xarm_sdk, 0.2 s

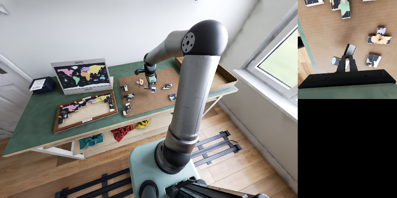R 504 -36 81, 0 0 -100, 100 -3 0, 11. Base. Camera 3 128 631, 57 -18 -80, -30 -95 0
arm.set_servo_cartesian([504.0, -36.5, 80.7, -179.9, 0.0, 88.1])
arm.set_gripper_position(85)
base.move(0.0, 0.0, 0.0)

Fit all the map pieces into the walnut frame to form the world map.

arm.set_servo_cartesian([498.8, -12.9, 82.7, -179.9, 0.0, 78.6])
arm.set_gripper_position(0)
base.move(0.0, 0.1, 0.0)
